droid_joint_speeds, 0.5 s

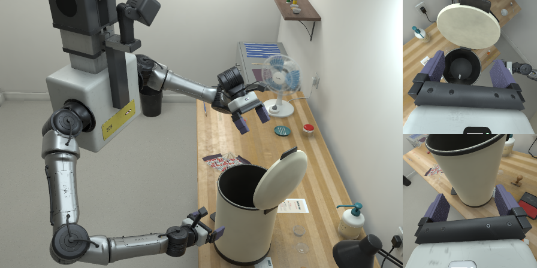R joints 49 48 -75 95 -41 25 -85, 533 -124 313, 28 91 -31, 96 -29 0, 94. L joints 67 21 -39 109 -136 98 33, 591 87 633, 69 -30 -66, -40 -92 0, 94. Torso joints 636. Base. Camera 873 -968 1386, -33 73 -60, 90 43 3

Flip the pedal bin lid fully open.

done
